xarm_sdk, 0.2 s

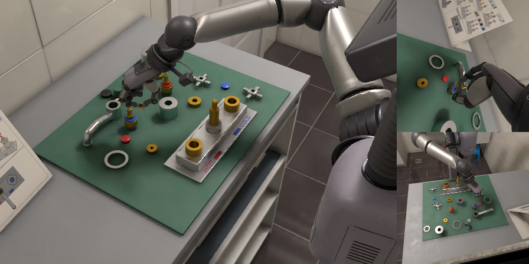R 556 -141 103, 1 0 -100, 86 51 1, 7, tips 15 25 91, 15 51 92, 5 38 53, -9 36 47. Camera 148 544 815, 26 -66 -71, -93 -37 1
arm.set_servo_cartesian([555.6, -141.3, 102.5, 179.6, 0.3, 120.8])
arm.set_gripper_position(72)
arm.move_thumb(14.8, 25.0, 90.8)
arm.move_index(14.9, 51.4, 91.5)
arm.move_middle(5.3, 37.6, 53.5)
arm.move_ring(-8.7, 35.9, 47.4)

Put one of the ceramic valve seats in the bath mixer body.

arm.set_servo_cartesian([488.9, -127.1, 101.3, 180.1, 0.3, 121.8])
arm.set_gripper_position(0)
arm.move_thumb(14.8, 32.6, 87.2)
arm.move_index(15.9, 43.9, 87.6)
arm.move_middle(5.3, 37.6, 53.4)
arm.move_ring(-8.7, 35.9, 47.0)
